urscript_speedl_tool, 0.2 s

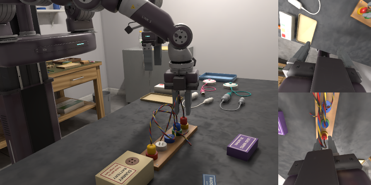R 118 268 669, 3 100 3, -94 2 34, 24. L 45 159 868, 0 100 0, -38 0 -92, 94. Camera 341, -2 29 96, 100 6 0

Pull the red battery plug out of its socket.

speedl(in_tool([0.003, 0.001, 0.107, -0.03, -0.02, 0.02]), a=5) # right
rq_move(190) # right
speedl(in_tool([0.000, 0.000, 0.000, 0.00, 0.00, 0.00]), a=5) # left
rq_move(0) # left
